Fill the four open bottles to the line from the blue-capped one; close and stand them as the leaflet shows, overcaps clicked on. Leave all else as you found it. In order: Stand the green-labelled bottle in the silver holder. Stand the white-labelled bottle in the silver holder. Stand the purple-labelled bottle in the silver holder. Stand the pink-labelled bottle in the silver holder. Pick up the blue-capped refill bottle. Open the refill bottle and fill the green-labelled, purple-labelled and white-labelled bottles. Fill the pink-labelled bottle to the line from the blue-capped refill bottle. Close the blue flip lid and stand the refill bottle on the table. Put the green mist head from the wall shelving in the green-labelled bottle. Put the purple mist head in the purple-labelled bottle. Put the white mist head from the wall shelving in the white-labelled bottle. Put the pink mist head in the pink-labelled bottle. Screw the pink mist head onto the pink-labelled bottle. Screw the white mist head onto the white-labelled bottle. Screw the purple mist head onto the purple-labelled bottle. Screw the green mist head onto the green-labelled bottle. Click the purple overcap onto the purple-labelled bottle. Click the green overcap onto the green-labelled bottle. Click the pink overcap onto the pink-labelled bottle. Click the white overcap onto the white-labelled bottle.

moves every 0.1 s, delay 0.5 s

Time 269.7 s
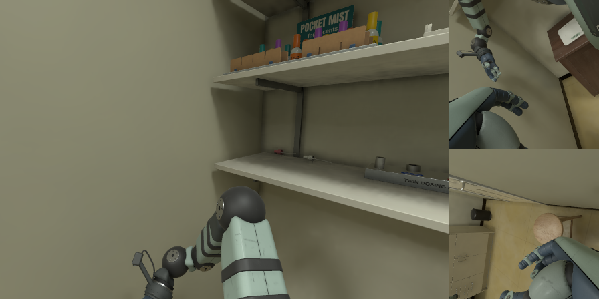C510 R447608320489498401450586504022t512515605i513563606m505536562r492534555e505542335 L443603247500600500475500403066t512500604i520421606m505421605r492466555e439526158 E430510

R517479545521516492500e485485476
R519472546522516493500e484486475
R521466544522516494500e491487475
R523461541521516495500e494488476
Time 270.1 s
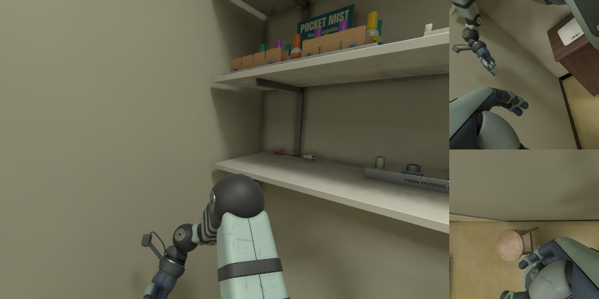C510 R449610339471529409470588538022t512515605i513563606m505536562r492534555e503533326 L443603247500600500475500403066t512500604i520421606m505421605r492466555e439526158 E430510

R525456537521515495500e490491477
R526454532521514496500e490492478
R525452527520514497500
R525449524519514498500
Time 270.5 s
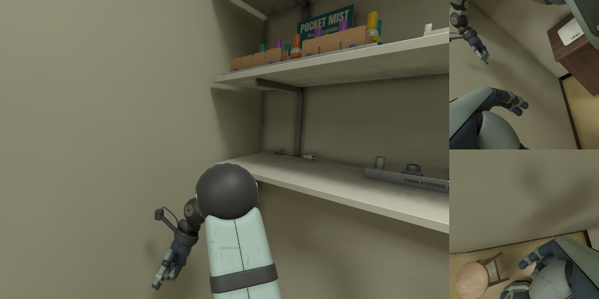C510 R455602361457559432492573568022t512515605i513563606m505536562r492534555e498526316 L443603247500600500475500403066t512500604i520421606m505421605r492466555e439526158 E430510

R527448519519513499500e496494480
R528446515519512499500e491496481
R528442510519512499500e493496480
R529440507519513499500
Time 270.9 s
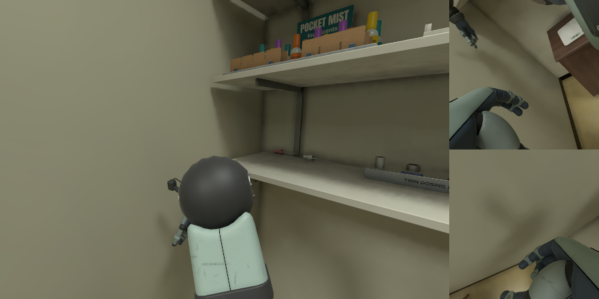C510 R465585379450579464514548586022t512515605i513563606m505536562r492534555e495522306 L443603247500600500475500403066t512500604i520421606m505421605r492466555e439526158 E430510

R530440502519512500500
R527446498517511500500
R522456496513509500500
R515470496509506500500
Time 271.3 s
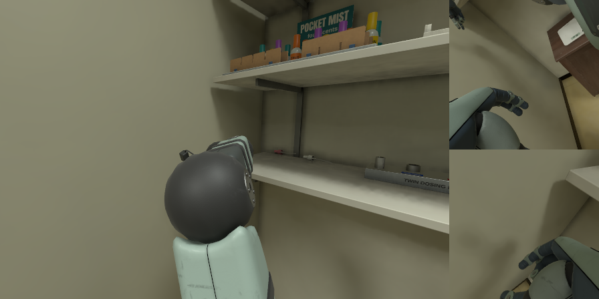C510 R477559391448585502534519592022t512515605i513563606m505536562r492534555e493518295 L443603247500600500475500403066t512500604i520421606m505421605r492466555e439526158 E430510

R508485498505502500500
hold
hold
hold
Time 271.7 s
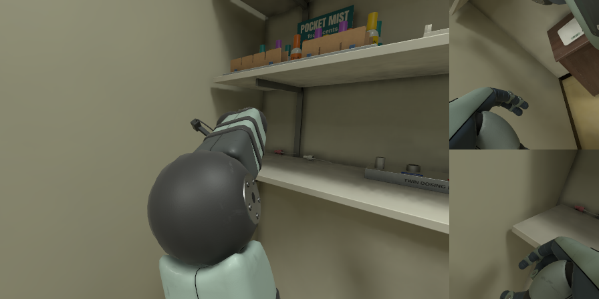C510 R488537393451582530548497587022t512515605i513563606m505536562r492534555e494517288 L443603247500600500475500403066t512500604i520421606m505421605r492466555e439526158 E430510

hold
hold
R501499497
R501499497
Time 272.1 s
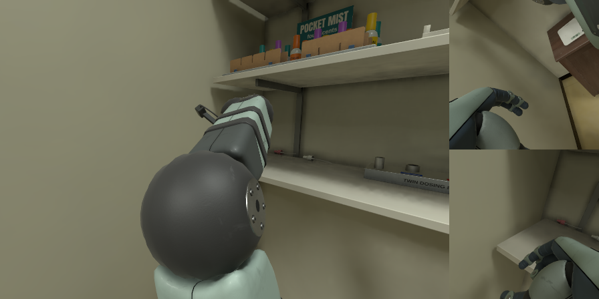C510 R492529392452579540553489584022t512515605i513563606m505536562r492534555e494517285 L443603247500600500475500403066t512500604i520421606m505421605r492466555e439526159 E430510

hold
R501499498
hold
hold
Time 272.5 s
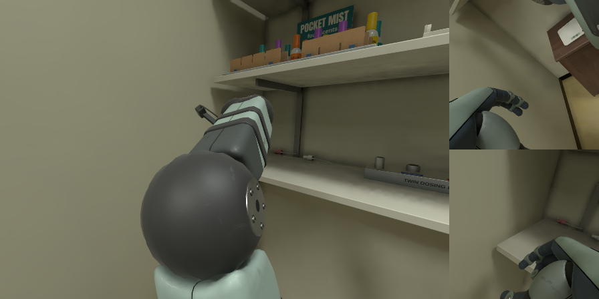C510 R492529392452579539553490584022t512515605i513563606m505536562r492534555e494517285 L443603247500600500475500403066t512500604i520421606m505421605r492466555e439526158 E430510

B500496495
B499486481
B498473464
R505503507 B497463450
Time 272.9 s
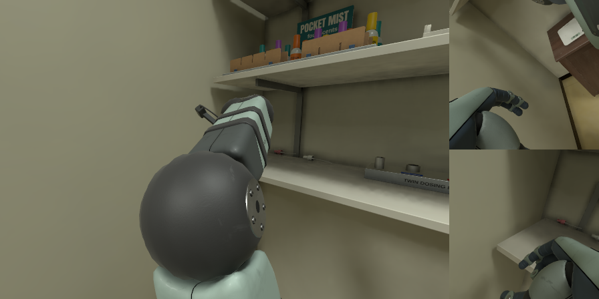C510 R492529392452579539553490584022t512515605i513563606m505536562r492534555e494517285 L443603247500600500475500403066t512500604i520421606m505421605r492466555e439526158 E430510

B497459444
B497461448
B498469459
B499484478
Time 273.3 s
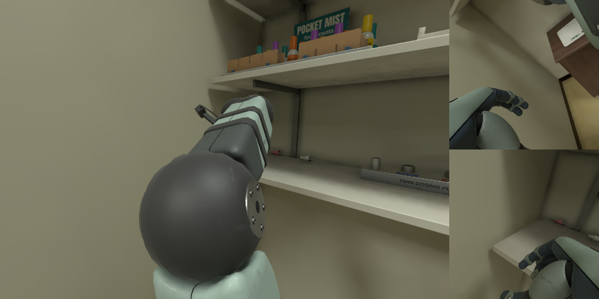C509 R492528392453578540553489584022t513515605i513563606m505536562r492534555e495517287 L443603248500600501475501403066t512500604i520421606m505421605r492466555e440526161 E430510

B502493487
B507489480
B514478463
B518469449
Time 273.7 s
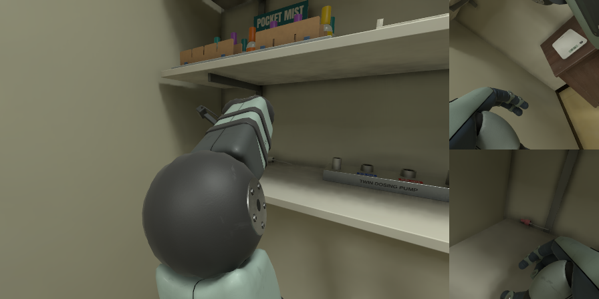C510 R492530392452579539553490584022t513515605i513563606m505536562r492534555e494516283 L443603247500600499475499403066t512500604i520421606m505421605r492466555e439526157 E430510

B519466445
B518469450
B513478465
B505491485
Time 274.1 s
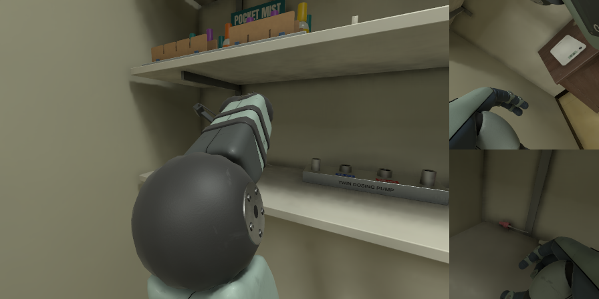C509 R491527391452578540552489584022t513515605i513563606m505536562r492534555e492517286 L442603247500600501475501403066t512500604i520421606m505421605r492466555e438527159 E430510

hold
hold
hold
hold
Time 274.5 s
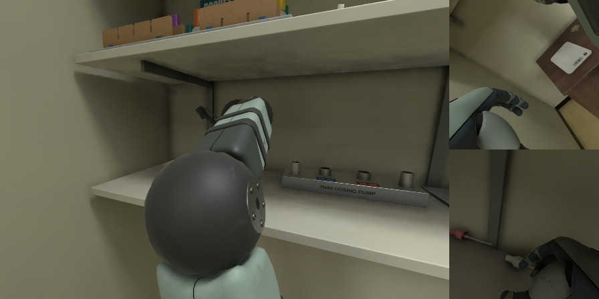C510 R492531393452579538553491585022t513515605i513563606m505536562r492534555e495516282 L443603247500600499475499403066t512500604i520421606m505421605r492466555e439526156 E430510

hold
hold
hold
hold
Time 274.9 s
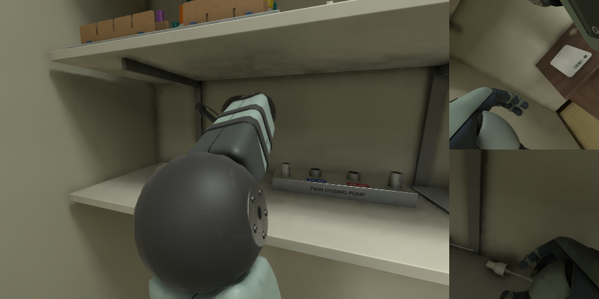C509 R492527391452578541552488584022t513515605i513563606m505536562r492534555e493517287 L443603247500600501475501403066t512500604i520421606m505421605r492466555e439527161 E430510

hold
R500503509497503502500
R498509525494505504500
R498513527494505504500
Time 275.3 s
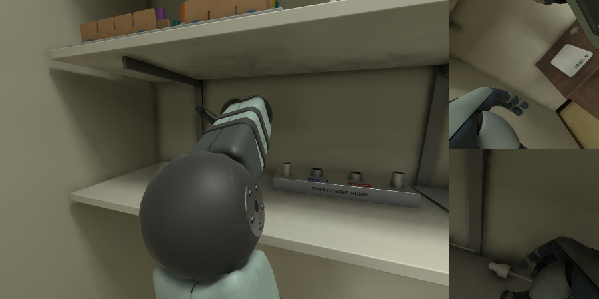C510 R492530392452579539553490585022t513515605i513563606m505536562r492534555e494516283 L443603247500600499475499403066t512500604i520421606m505421605r492466555e439526157 E430510

R499512520496504503500
R500510509498502502500
R499508501
R498508498
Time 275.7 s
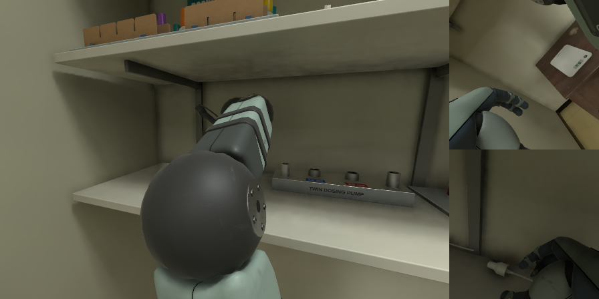C509 R492529394452578539554491584022t513515605i513563606m505536562r492534555e494517288 L443603248500600500475500403066t512500604i520421606m505421605r492466555e439526160 E430510

R498507499
R499506501
L501500501
hold
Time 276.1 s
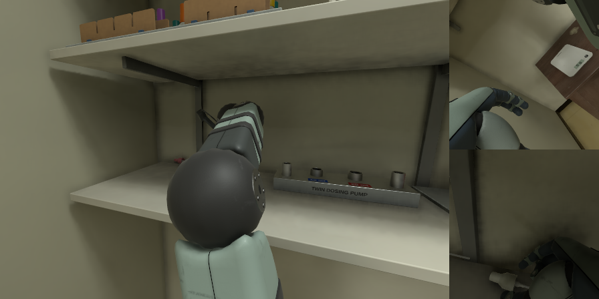C510 R491534401450579536559500581022t513515605i513563606m505536562r492534555e496518293 L443603247500600500475500403066t512500604i520421606m505421605r492466555e439526157 E430510

hold
hold
hold
R500498498
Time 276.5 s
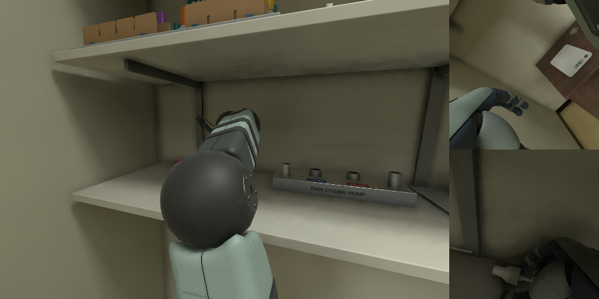C510 R490538403450579537559500581022t513515605i513563606m505536562r492534555e494518295 L443603247500600500475500403066t512500604i520421606m505421605r492466555e439526159 E430510

R500498498
hold
hold
hold
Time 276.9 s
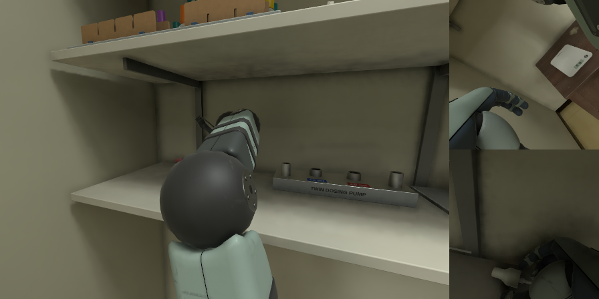C510 R490538403450579536559500581022t513515605i513563606m505536562r492534555e494518295 L443603247500600500475500403066t512500604i520421606m505421605r492466555e439526158 E430510

Rt500504500i500496500
Rt500505500i500495500
Rt500505500i500494500
Rt500505500i500494500
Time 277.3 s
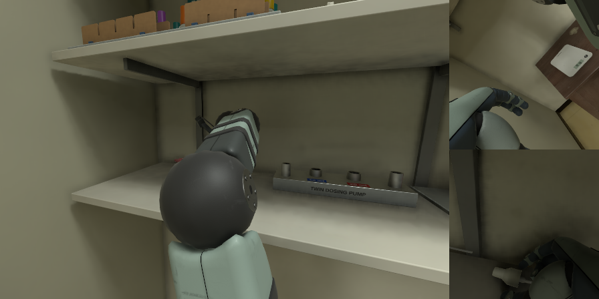C510 R489538402450579537559500581022t513515605i513563606m505536562r492534555e494518295 L443603247500600500475500403066t512500604i520421606m505421605r492466555e439526158 E430510

Rt500504500i500494500
Rt500505500i500494500
Rt500504500i500494500
Rt500501499i500498499
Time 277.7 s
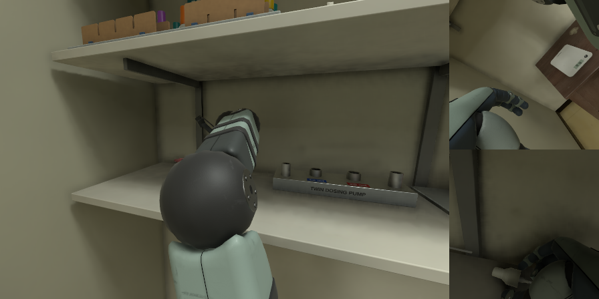C510 R489538402450579537559500581018t513518605i513560606m505536562r492534555e494518295 L443603247500600500475500403066t512500604i520421606m505421605r492466555e439526158 E430510

Rt500506498i501492497m500500499r500500499
Rt501512496i502487495m500500497r500500497
Rt501517495i502485495
Rm500500497
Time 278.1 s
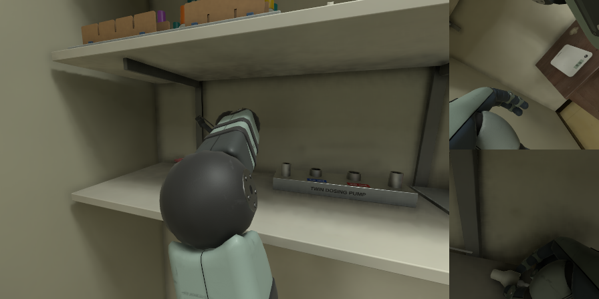C510 R489538402450579537559500581009t513523605i513554606m505536562r492534555e494518295 L443603247500600500475500403066t512500604i520421606m505421605r492466555e439526158 E430510

Rm500500497r500500498
Rr500500498
R501499499m500500497r500500498
hold
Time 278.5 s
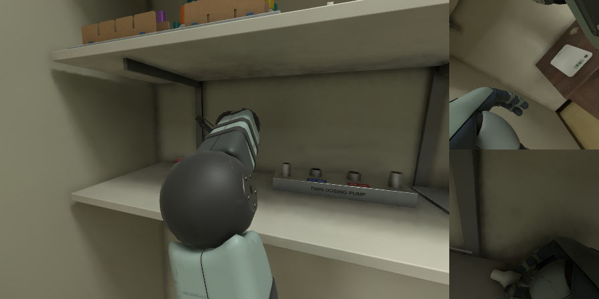C510 R489538402450579537559500581008t513523604i513551605m506536561r492534554e494518295 L443603247500600500475500403066t512500604i520421606m505421605r492466555e439526158 E430510

R502493497m500500497r500500498
R504483494
R504477484
R504479470m500501499r500501498
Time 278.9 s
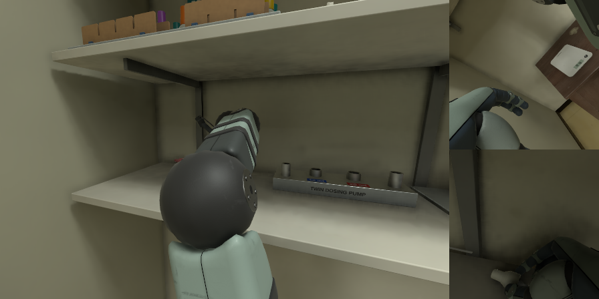C510 R489538402450579537559500581007t513524604i513551605m506537557r492534551e494518295 L443603247500600500475500403066t512500604i520421606m505421605r492466555e439526158 E430510

R503484461
R501488459e492498469
R501492468e492500478
R501497485m500500499r500501499
